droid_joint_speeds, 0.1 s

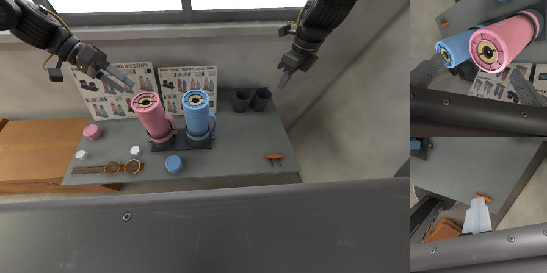R joints 130 37 -125 109 -72 27 121, 497 -300 364, -1 1 -100, 58 -81 -1, 0. L joints 117 52 -111 103 -54 43 -56, 500 238 382, -10 -62 -78, 49 65 -58, 110. Torso joints 735. Base. Camera 116 -4 693, 49 -3 -87, -6 -100 0

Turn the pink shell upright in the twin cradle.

[0.00, 0.00, 0.00, -0.01, 0.00, 0.00, -0.01, 1.00, -0.63, 0.36, 0.38, -0.17, 0.34, 0.30, 1.51, 0.00, 0.000, 0.000, 0.000, 0.00]
